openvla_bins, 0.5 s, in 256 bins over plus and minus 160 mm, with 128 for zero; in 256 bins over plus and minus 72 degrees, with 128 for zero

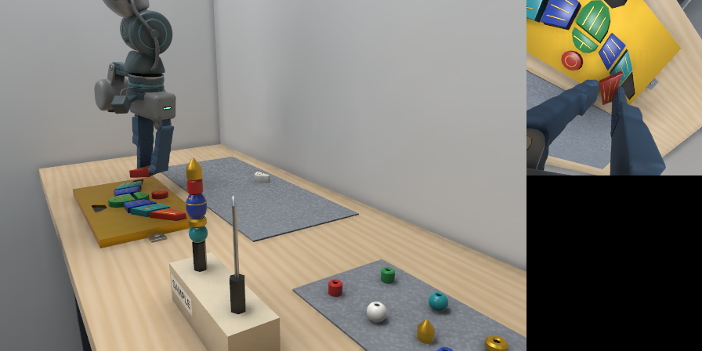R -227 -21 863, -9 93 35, -77 -29 57, 25. Base. Camera 269, -2 -96 -28

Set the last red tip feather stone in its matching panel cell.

102 135 148 127 86 115 58 128 128 128
